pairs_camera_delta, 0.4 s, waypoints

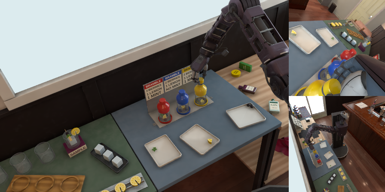R 264 -79 1300, 14 75 65, -79 48 -38, 25, tips 12 19 104, 20 57 105, 5 57 105, -8 36 47, -18 35 43. Base. Camera 966, -14 -75 -64

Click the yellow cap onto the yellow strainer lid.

position x=+2 y=+9 z=+7 grip=-15 thumb thumb_x=+1 thumb_y=+14 thumb_z=-3 index index_x=-1 index_y=-7 index_z=-2 middle middle_x=+0 middle_y=-7 middle_z=-2 ring ring_x=+0 ring_y=+0 ring_z=+0 little little_x=+0 little_y=+0 little_z=+0 | base forward=+0 left=+0 turn_left=+0.0
